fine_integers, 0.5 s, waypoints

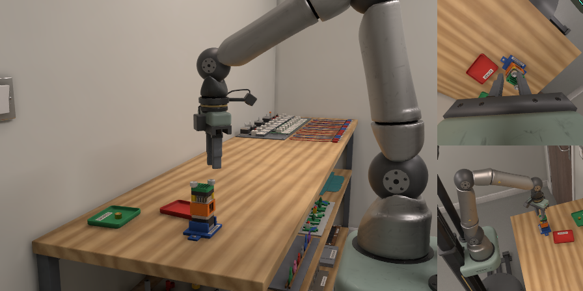R 441 24 163, 0 0 -100, -64 77 0, 28. Camera 59 998 414, 35 -92 -20, -93 -36 0
44113,2432,16324,-10617,29561,-68,2823

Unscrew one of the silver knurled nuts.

44227,3986,15212,-6308,30812,45,2823
